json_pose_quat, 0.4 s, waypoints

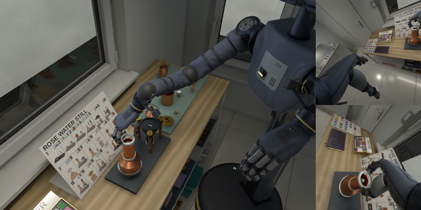R 678 -77 249, 0 -1 -100, 98 21 0, 53, tips 16 12 124, 24 81 125, 6 80 126, -10 43 56, -22 42 51. L 411 351 520, 0 0 -100, -100 0 0, 96, tips 15 12 123, 21 -106 124, 4 -106 125, -13 -107 122, -28 -104 102. Base. Camera 811 645 1077, -26 -70 -66, -94 33 2
{"right": {"position": [0.678, -0.077, 0.249], "rotation": [0.001, 0.627, 0.779, -0.004], "gripper": 0.053, "thumb": [0.016, 0.012, 0.124], "index": [0.024, 0.081, 0.125], "middle": [0.006, 0.080, 0.126], "ring": [-0.010, 0.043, 0.056], "little": [-0.022, 0.042, 0.051]}, "left": {"position": [0.411, 0.351, 0.520], "rotation": [0.002, 0.708, -0.706, 0.000], "gripper": 0.096, "thumb": [0.015, 0.012, 0.123], "index": [0.021, -0.106, 0.124], "middle": [0.004, -0.106, 0.125], "ring": [-0.013, -0.107, 0.122], "little": [-0.028, -0.104, 0.102]}, "base": [0.000, 0.000, 0.000]}

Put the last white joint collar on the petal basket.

{"right": {"position": [0.680, -0.076, 0.248], "rotation": [0.000, 0.627, 0.779, 0.000], "gripper": 0.038, "thumb": [0.017, 0.028, 0.123], "index": [0.023, 0.074, 0.125], "middle": [0.006, 0.071, 0.124], "ring": [-0.010, 0.042, 0.057], "little": [-0.021, 0.041, 0.052]}, "left": {"position": [0.410, 0.351, 0.521]}}
